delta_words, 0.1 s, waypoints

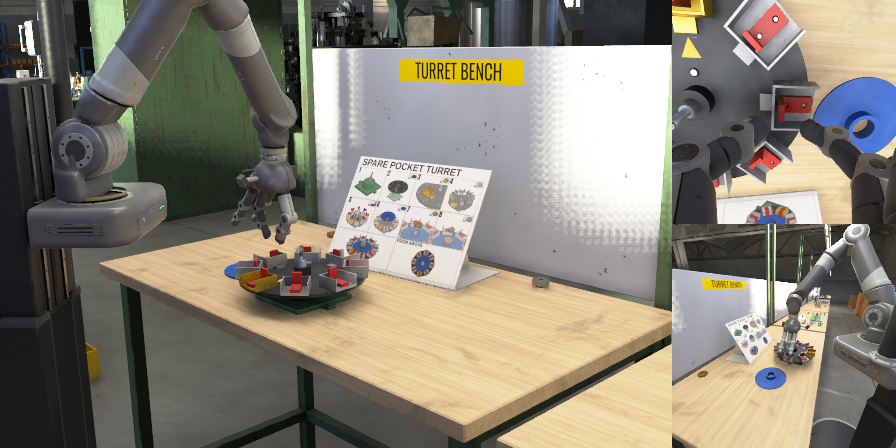R -161 448 1830, -5 100 5, -66 -8 75, 29, tips 0 -27 175, 30 115 165, 0 26 178, -30 114 166. Base. Camera 1450, -1 23 97, 100 3 0

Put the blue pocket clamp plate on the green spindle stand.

R up 26 tipaway 0 open 1t500499500i500506495m500500500r500506495 B500500500
